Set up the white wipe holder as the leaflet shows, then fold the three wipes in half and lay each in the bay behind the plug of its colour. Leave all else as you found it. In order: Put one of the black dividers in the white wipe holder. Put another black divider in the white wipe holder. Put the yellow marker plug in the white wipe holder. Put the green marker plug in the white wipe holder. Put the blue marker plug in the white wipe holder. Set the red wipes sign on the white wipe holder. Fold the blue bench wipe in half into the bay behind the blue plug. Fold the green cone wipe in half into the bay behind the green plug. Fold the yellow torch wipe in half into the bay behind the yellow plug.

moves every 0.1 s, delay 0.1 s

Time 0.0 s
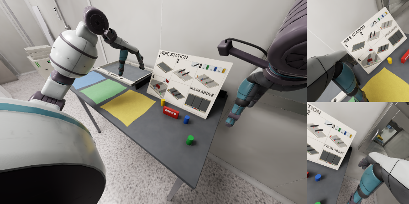C539 R565557308500600500576500565119t521486652i530630654m506630655e628507209 L467559393500600500424500435119t521513652i530370654m506370654e372580338 E549540

hold
R500498500e501504501 L500498500
R500494500e502510504 L500494500e501496500
R499489500e502510505 L500488500e501491500
R500484499e500506504 L500483500e500485500
R500480499e499502504 L500479499e500481500
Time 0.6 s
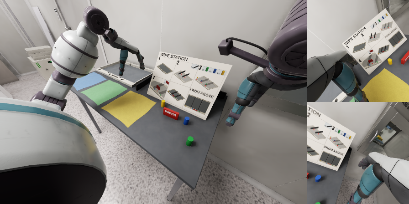C539 R566557309500600500576500566119t521486652i530630654m506630655e629514211 L467559393500600500424500435119t521513652i530370654m506370654e373582339 E549540

R500476500e498498504 L500475499e500477501
R500472500e497495504 L500472500e499474502
R500472500500500499500e497493504 L500472501500500500500e499474502
R500476500e497490502 L500476500e500478501
R500479500e498489501 L500479500e500480499
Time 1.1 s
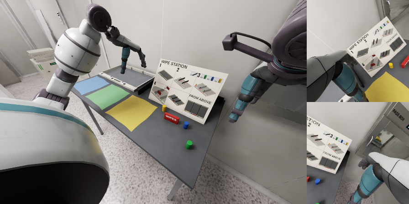C539 R568555311501600500576499566119t521486652i530630654m506630655e630524215 L470556395500600500424500435119t521513652i530370654m506370654e376580343 E549540

R500477500e497489501 L500478500e499479500
R500477500e497489502 L500477500e499478500
R500478500e497488501 L500477500e500479500
R500478500e497487501 L500477500e500479500
R500478500e497486500 L500478500e499479499
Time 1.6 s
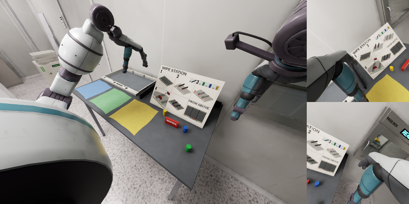C539 R571555313501600500575499566119t521486652i530630654m506630655e631530218 L472556397500600500424500435119t521513652i530370654m506370654e378580345 E549540

R500477500e497486500 L500477500501500499500e499479499
R500478500e497487501 L500478500e500480500
R500481500e497490500 L499481500500500500500e500481500
R500481500e496489500 L499481500e500480500
R500481500e496488499 L500481500e500480499
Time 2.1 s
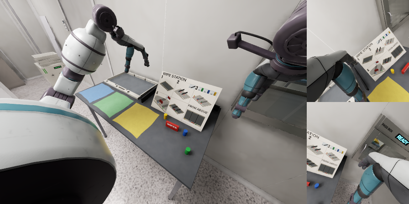C539 R573555315501600500575499566119t521486652i530630654m506630655e632535220 L474557399501600500424501435119t521513652i530370654m506370654e381581347 E549540

R499481500e495489499 L500480500e500480499
R500480500e495490500 L500479500e500479499
R500483500e494494500 L501482500e500480499
R500489500e494497498 L501488500e500484497
R500495501e494503499 Le499490496
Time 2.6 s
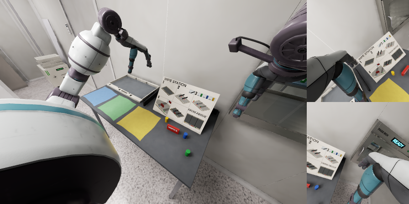C539 R577559318501600500576500566119t521486652i530630654m506630655e633544223 L479560403501600500424501435119t521513652i530370654m506370654e384583349 E549540

R501500501500500501500e496510501 L500500500499500501500
Re498510502
hold
hold
L500498500
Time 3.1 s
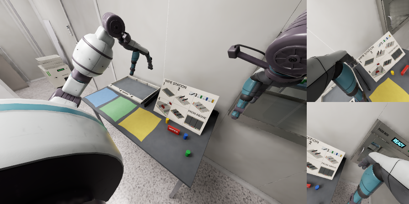C539 R578562319500600500576500566119t521486652i530630654m506630655e632549224 L479563403499600499424499435119t521513652i530370654m506370654e385584349 E549540

hold
B500501500
R500500500 L500500500 B500503501
B501506502
B501508503
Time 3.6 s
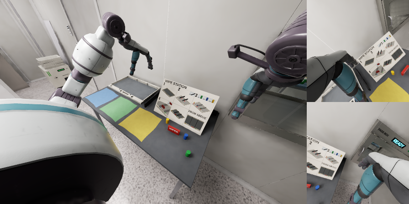C539 R578562319500600500576500566119t521486652i530630654m506630655e632549224 L479563404500600500424499435119t521513652i530370654m506370654e384584350 E549540

B501511504
B501513505
B502515505
B502517506
B502519506
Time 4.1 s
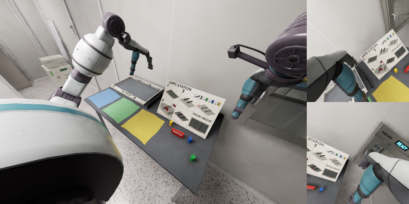C539 R578562319500600500575500566119t521486652i530630654m506630655e632549224 L479563404500600500424499435119t521513652i530370654m506370654e385584350 E549540

B502521507
B502523508
B503525509
B503527510
B503529510
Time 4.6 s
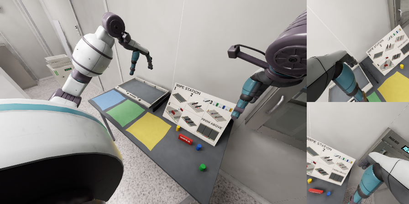C539 R578562319500600500576500566119t521486652i530630654m506630655e633549222 L479563404500600500424499435119t521513652i530370654m506370654e386584349 E549540

B503530510
B503532511
B503533512
B504534512
B504535512
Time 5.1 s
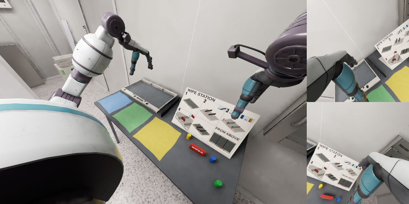C539 R578562319500600500576500566119t521486652i530630654m506630655e632549224 L479563403500600499424499435119t521513652i530370654m506370654e385584350 E549540

B504537513
B504538513
B504539513
B503539514
B503539514
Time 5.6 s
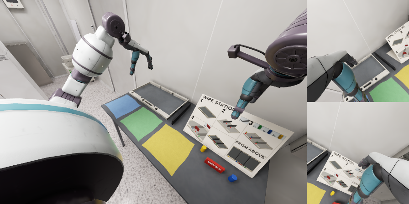C539 R578562319500600500576500566119t521486652i530630654m506630655e632549224 L479563403500600499424499435119t521513652i530370654m506370654e385584349 E549540

B504540514
B504540514
B504540514
B504541514
B504541514
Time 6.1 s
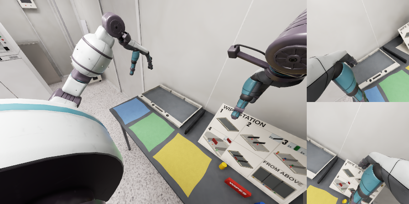C539 R578562319500600500576500566119t521486652i530630654m506630655e632549224 L479563403500600499424499435119t521513652i530370654m506370654e385584349 E549540

B504540514
B504539514
B504539514
B504538513
B504537513
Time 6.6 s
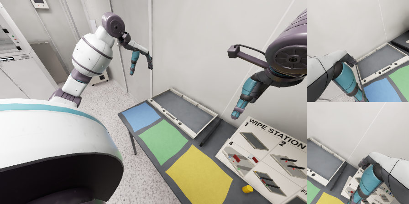C539 R578562319500600500576500566119t521486652i530630654m506630655e632549224 L479563403500600499424499435119t521513652i530370654m506370654e385584349 E549540

B504536513
B503535512
B503534511
B503533511
B503532511
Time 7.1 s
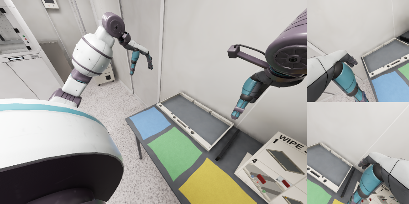C539 R578562319500600500576500566119t521486652i530630654m506630655e634549222 L479563403500600499424499435119t521513652i530370654m506370654e387584348 E549540

B503530511
B503528510
B503526509
B503524508
B503522508
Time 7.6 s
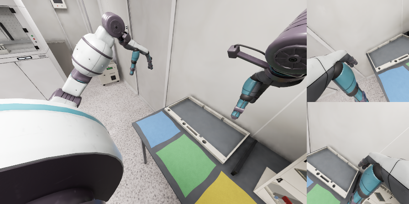C539 R578562319500600500576500566119t521486652i530630654m506630655e633549224 L479563403500600499424499435119t521513652i530370654m506370654e385584349 E549540

B502521508
B502519507
B502516505
B501514505
B501512504
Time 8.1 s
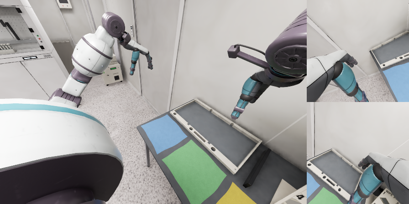C539 R578562319500600500576500566119t521486652i530630654m506630655e633549224 L479563403500600499424499435119t521513652i530370654m506370654e385584349 E549540

B501510503
B501507502
B501505502
hold
hold
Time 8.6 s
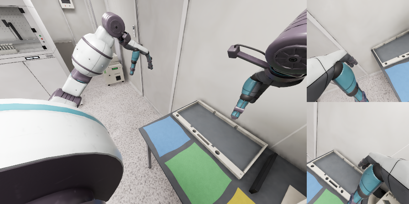C539 R578562319500600500576500566119t521486652i530630654m506630655e633549224 L479563403500600499424499435119t521513652i530370654m506370654e385584349 E549540

hold
hold
hold
hold
E498500
